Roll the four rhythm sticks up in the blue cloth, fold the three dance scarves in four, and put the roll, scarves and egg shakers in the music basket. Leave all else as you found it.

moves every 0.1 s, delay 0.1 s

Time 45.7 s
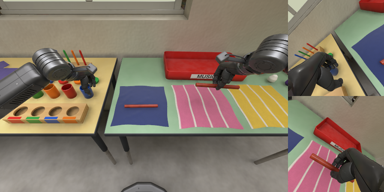C547 R582587345500600500514500599013t515531625i522558625m505560625r488560622l472557609e628531261 L438599351500600500501500400039t515480624i521426625m504426625r487425622l472424610e382573276 E500540

R541487486500506500500e511500469
R539489484500506500500e510504471
R537491483500506499500e509505472
R534495482499506499500e508508475
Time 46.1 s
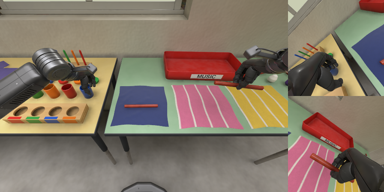C547 R599582340500600501522499598013t516531625i522558625m505560625r488560621l472557609e633532248 L438599351500600500501500400039t515480624i521426625m504426625r487425622l472424610e382573276 E500540

R530497482499505500500e508511475
R527500482499504500500e507513477
R522502483e506515480
R517504485500502499500e506519483
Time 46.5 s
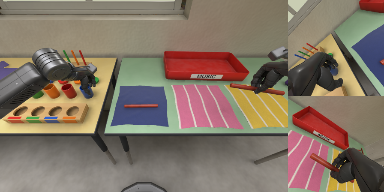C547 R611581333500600500528500596013t516531625i522558625m505560625r488560621l472557609e636536238 L438599351500600500501500400039t515480624i521426625m504426625r487425622l472424610e382573276 E500540

R513505487e505520486
R509506489e504520490 L500501500
R505506492e503517493
R502506494500499500500e502512494
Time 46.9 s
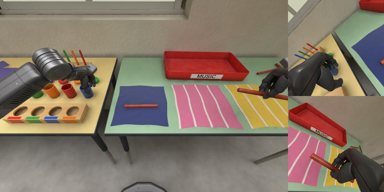C547 R616583328500600500529500596013t516531625i522558625m505560625r488560621l472557609e639547232 L438599352500600500501500400039t515480624i521426625m504426625r487425622l472424610e382573276 E500540

R501506495e500500494
R500507494499498500500
R495512493499496500500
R484518494500491500500e500497494
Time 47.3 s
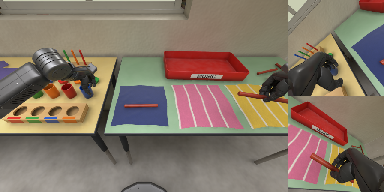C547 R616585326500600500527500596013t516531625i522558625m505560625r488560621l472557609e639546229 L438599351500600500501500400039t515480624i521426625m504426625r487425622l472424610e382573276 E500540

R478518498500489500500e502516503
R478512502500490500500e503527509
R481508504500492500500e502526511
R482504504500493500500
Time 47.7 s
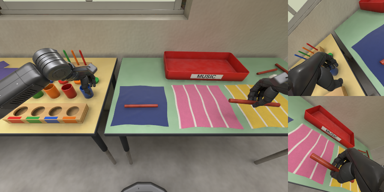C547 R608591326500600500514500599013t516531625i522558625m505560625r488560621l472557609e639550230 L438599351500600500501500400039t515480624i521426625m504426625r487425622l472424610e382573276 E500540

R483504503500493500500
R485502503500494500500e499511509 Le500499500
R487502503500495500500
R489500503500495500500
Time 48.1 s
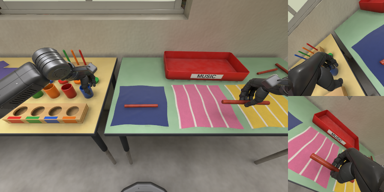C547 R601592327500600500504500600013t516531625i522558625m505560625r488560621l472557609e639557235 L438599351500600500501500400039t515480624i521426625m504426625r487425622l472424610e382573276 E500540

R491502501500496501500
R493501501500497501500
R495501501
hold
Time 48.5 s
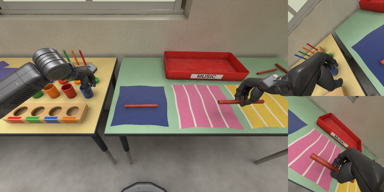C547 R598593328500600500500500600013t516531625i522558625m505560625r488560621l472557609e639559237 L438599351500600500501500400039t515480624i521426625m504426625r487425622l472424610e382573276 E500540

R499500500
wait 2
R500500499
R498500500
R490502503
R479504508e496516521
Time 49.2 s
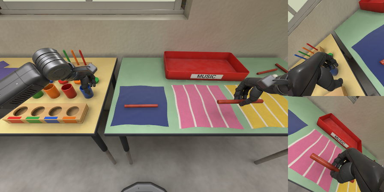C547 R597592328500600500500500600013t516531625i522558625m505560625r488560621l472557609e638561239 L438599351500600500501500400039t515480624i521426625m504426625r487425622l472424610e382573276 E500540

R468506512
R461506514
R455508515500500499500
R453509516t501520493i498485494m500497499r500499500
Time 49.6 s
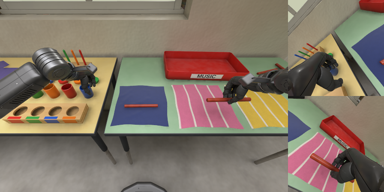C547 R586594332499600500500500600013t516531625i522558625m505560625r488560621l472557609e635568249 L438599351500600500501500400039t515480624i521426625m504426625r487425622l472424610e382573276 E500540

R451509517
R452510516
R452511515501501500500
R451511515
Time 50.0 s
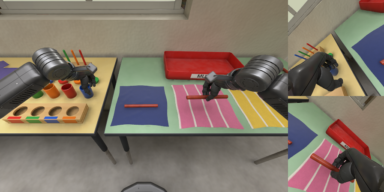C547 R567598339500600499500501600013t515531625i521558625m505560625r488561622l472557609e625579268 L438599351500600500501500400039t515480624i521426625m504426625r487425622l472424610e382573276 E500540

R452511515
R451512514
R451513513
R452512513e462506527
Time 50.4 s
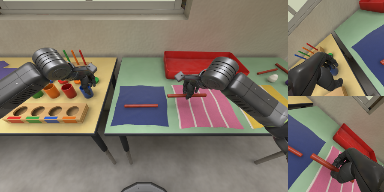C547 R548602345500600500501500600013t515531625i521558625m504560625r488561622l472557609e610585283 L438599351500600500501500400039t515480624i521426625m504426625r487425622l472424610e382573276 E500540

R449513513e459505526
R447513514e456505525
R443515513e451506523
R444514513501501500500e451504519
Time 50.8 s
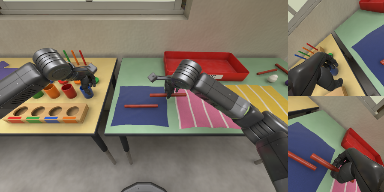C547 R527608351501600500501500600013t515531625i521558625m504560625r488561622l472557609e593588294 L438599351500600500501500400039t515480624i521426625m504426625r487425622l472424610e382573276 E500540

R448514512e454503515
R453517510e458504511
R463518507
R473518505
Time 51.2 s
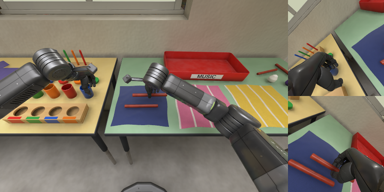C547 R506614356501600500502500600013t515531625i521558625m504560625r488561622l472557609e574589300 L438599351500600500501500400039t515480624i521426625m504426625r487425622l472424610e382573276 E500540

R483518502
R489518501
R494516500
R497512500
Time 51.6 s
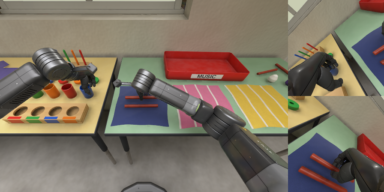C547 R497621357501600500502500600013t515531625i521558625m504560625r488561622l472557609e567592301 L438599351500600500501500400039t515480624i521426625m504426625r487425622l472424610e382573276 E500540

R499506499
hold
R501501499
hold
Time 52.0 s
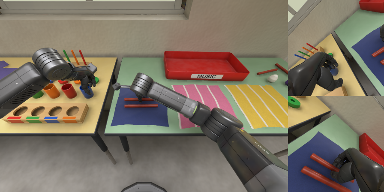C547 R496624358501600501502499600013t515531625i521558625m504560625r488561622l472557609e566593300 L438599351500600500501500400039t515480624i521426625m504426625r487425622l472424610e382573276 E500540

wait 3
R501501499
R501502499
R501503499
R501504500
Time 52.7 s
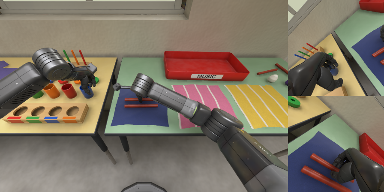C547 R496625357501600501502499600013t515531625i521558625m504560625r488561622l472557609e566594300 L438599351500600500501500400039t515480624i521426625m504426625r487425622l472424610e382573276 E500540

R501504500
R500503499
R500503499
R500503499
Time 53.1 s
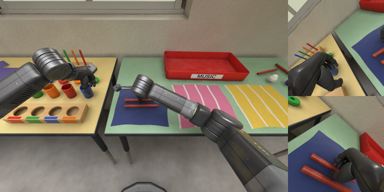C547 R496626358501600500502500600013t515531625i521558625m504560625r488561622l472557609e566594299 L438599351500600500501500400039t515480624i521426625m504426625r487425622l472424610e382573276 E500540

R501504499
R501503499
R501500499t503522492i500488496m500495498r500497499l500499500
hold
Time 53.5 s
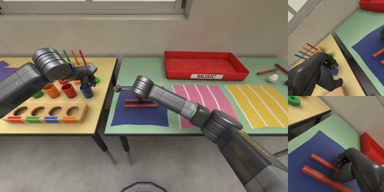C547 R496627358500600501502499600013t515532625i521559625m504560625r488561622l472557609e566595299 L438599351500600500501500400039t515480624i521426625m504426625r487425622l472424610e382573276 E500540

hold
hold
hold
hold
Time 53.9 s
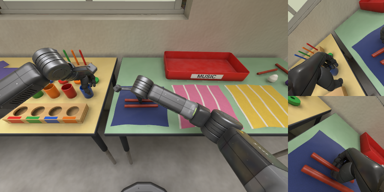C547 R496627358501600501502499600013t515532624i522559626m504560625r488561622l472556609e566595299 L438599351500600500501500400039t515480624i521426625m504426625r487425622l472424610e382573276 E500540

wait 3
Rt501515495i499491497m500496498r500498499
Rt500504499i500497499m500499500r500499500
Rt500499500i500501500m500501500r500501500l500501500
Rt500499500i500502500m500502500r500502500l500502500
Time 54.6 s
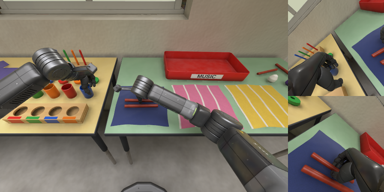C547 R496627358501600501502499600015t515531625i522560626m504561625r488561622l472556609e566595299 L438599351500600500501500400039t515480624i521426625m504426625r487425622l472424610e382573276 E500540

Rt500499500i500502500m500502500r500503500l500503500
Rt500498500i500502500m500503500r500503500l500503500
Ri500502500
Rm500501500
